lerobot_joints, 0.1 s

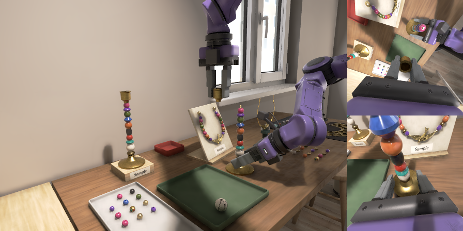R joints 79 20 65 113 -137 -100 -38, 485 0 35, 81 5 -58, 7 -100 0, 60. L joints 148 4 30 91 0 -75 151, 510 89 255, 0 0 -100, -99 -12 0, 30. Torso joints 761. Base. Camera 191 621 332, 66 -72 -22, -74 -67 -5
{"right_j1.pos": 78.7, "right_j2.pos": 19.7, "right_j3.pos": 64.7, "right_j4.pos": 113.5, "right_j5.pos": -136.9, "right_j6.pos": -99.9, "right_j7.pos": -38.1, "right_grip.pos": 63, "left_j1.pos": 148.4, "left_j2.pos": 3.9, "left_j3.pos": 29.5, "left_j4.pos": 91.5, "left_j5.pos": 0.4, "left_j6.pos": -74.7, "left_j7.pos": 151.3, "left_grip.pos": 32, "t1.pos": 760.7, "forward.pos": 0.0, "left.pos": 0.0, "turn_left.pos": 0.0}

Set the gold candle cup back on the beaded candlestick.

{"right_j1.pos": 77.9, "right_j2.pos": 18.9, "right_j3.pos": 63.4, "right_j4.pos": 111.5, "right_j5.pos": -138.7, "right_j6.pos": -97.9, "right_j7.pos": -37.8, "right_grip.pos": 63, "left_j1.pos": 147.0, "left_j2.pos": -2.1, "left_j3.pos": 34.0, "left_j4.pos": 88.7, "left_j5.pos": 2.6, "left_j6.pos": -74.5, "left_j7.pos": 156.3, "left_grip.pos": 0, "t1.pos": 760.3, "forward.pos": 0.0, "left.pos": 0.0, "turn_left.pos": 0.0}
